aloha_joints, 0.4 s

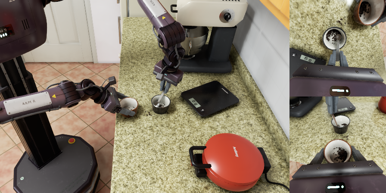R joints 51 10 -93 87 -12 -34 -115, 452 226 35, 43 66 -62, 84 -54 0, 83. L joints 100 42 -124 70 -74 17 -149, 532 366 82, -14 4 -99, -99 -9 13, 11. Torso joints 830. Camera 962 -299 762, -46 57 -68, 77 64 2
[1.737, 0.741, -2.160, 1.222, -1.299, 0.300, -2.593, 0.10, 0.892, 0.175, -1.616, 1.524, -0.207, -0.590, -1.999, 0.75, 0.830]

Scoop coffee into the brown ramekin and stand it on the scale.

[1.697, 0.782, -2.088, 1.212, -1.328, 0.326, -2.332, 0.00, 0.892, 0.176, -1.616, 1.525, -0.207, -0.590, -1.999, 0.64, 0.830]
